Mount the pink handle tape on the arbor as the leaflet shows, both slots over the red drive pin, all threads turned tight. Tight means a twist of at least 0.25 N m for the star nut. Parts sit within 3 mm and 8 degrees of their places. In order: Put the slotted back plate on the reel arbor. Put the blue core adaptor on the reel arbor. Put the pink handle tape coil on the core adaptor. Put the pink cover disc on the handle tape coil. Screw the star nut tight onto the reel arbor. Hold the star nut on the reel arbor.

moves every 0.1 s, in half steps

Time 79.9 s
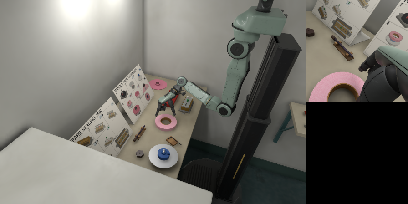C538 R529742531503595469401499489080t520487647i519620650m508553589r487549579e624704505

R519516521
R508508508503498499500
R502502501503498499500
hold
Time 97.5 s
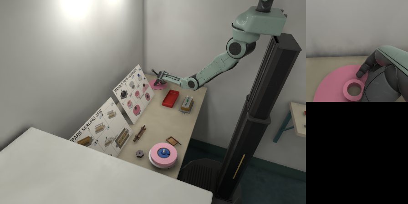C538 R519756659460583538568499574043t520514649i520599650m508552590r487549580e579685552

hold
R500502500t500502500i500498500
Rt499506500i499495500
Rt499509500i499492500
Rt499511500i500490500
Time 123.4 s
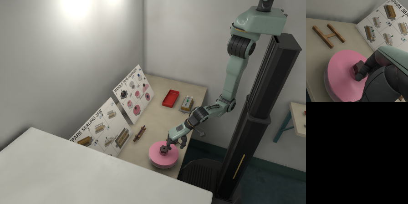C538 R539736447499600500401499483034t519517649i520586649m508552589r487548580e627704516

R455504458501492498500i501508501
R440504491499492497500i500512501
R438504521499492497500i498516501
R450502548500494500500i497517501
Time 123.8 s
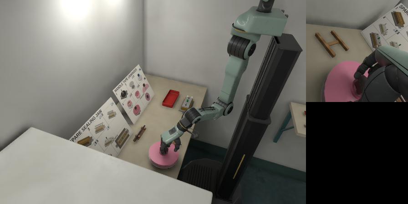C538 R528736444500600500403500476039t520517649i524598650m508552589r487548580e620704509

R468504571502498501500i494513500
R501502568500498500500i497501500
R528500552500496500500i497497499
R546500525502494501500i500493500
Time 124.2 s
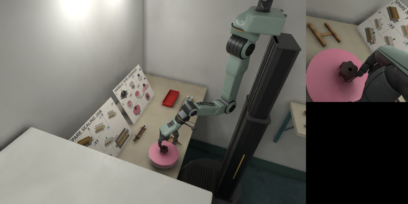C538 R530737457500600499404500473041t519517649i518602650m508552589r487548580e626704513

R552502501502492501500
R546502479500492500500i502494500
R535502456498492499500i502494500
R509502440501490498500
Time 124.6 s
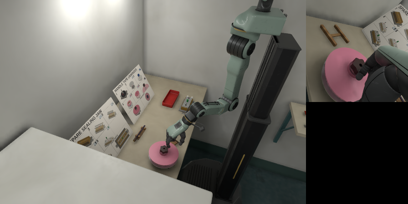C538 R539737452499600500405499468035t520517649i519589649m508552589r487548580e632703518

R481504439501490498500i501504501
R455504458501492498500i501508501
R437504483501492498500i500513501
R431502513500494500500i498517501
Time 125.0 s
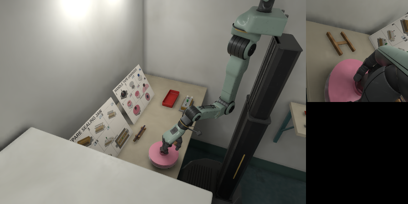C538 R532737443500600500408500460033t519517649i524585649m508552589r487548580e623704511

R435500533500496500500i497519501
R450502530i495516500
R473500506i496505499
R492498492i498496500
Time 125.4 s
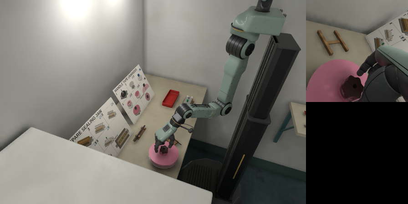C538 R523737448500600500408500460042t520517649i519604650m508552589r487548580e619704508

R501500492i499492500
hold
hold
hold
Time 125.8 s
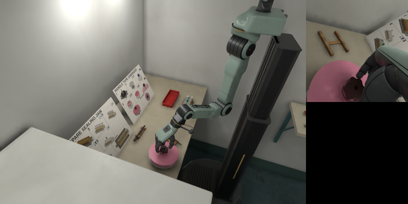C538 R523737447500600500408500460039t520517649i519596650m508552589r487548580e618704508

hold
hold
hold
hold
